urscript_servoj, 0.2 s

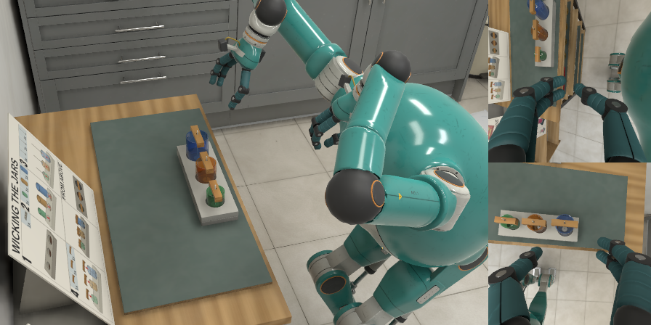R joints 151 102 -72 136 -71 97 -29, 401 -261 214, 45 -2 -89, 10 -99 8, 84, tips 0 -51 146, 12 50 147, -12 50 147. L joints 146 54 -38 136 -60 99 -58, 265 30 249, 34 -31 -89, -93 1 -36, 12, tips 0 15 145, 12 -14 147, -12 -15 147. Torso joints 305. Camera 784 960 1040, -26 -73 -64, -95 31 4
servoj([2.6306, 1.7851, -1.2524, 2.3792, -1.2444, 1.6924, -0.5037]) # right
rq_move(86) # right
set_thumb([0.000, -0.051, 0.146]) # right
set_index([0.012, 0.050, 0.147]) # right
set_middle([-0.012, 0.050, 0.147]) # right
servoj([2.5447, 0.9373, -0.6561, 2.3738, -1.0554, 1.7198, -1.0145]) # left
rq_move(231) # left
set_thumb([0.000, 0.015, 0.145]) # left
set_index([0.012, -0.014, 0.147]) # left
set_middle([-0.012, -0.015, 0.147]) # left
set_torso([0.305])

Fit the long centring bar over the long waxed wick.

servoj([2.6342, 1.7879, -1.2479, 2.3807, -1.2346, 1.6999, -0.5027]) # right
rq_move(85) # right
set_index([0.012, 0.050, 0.146]) # right
rq_move(232) # left
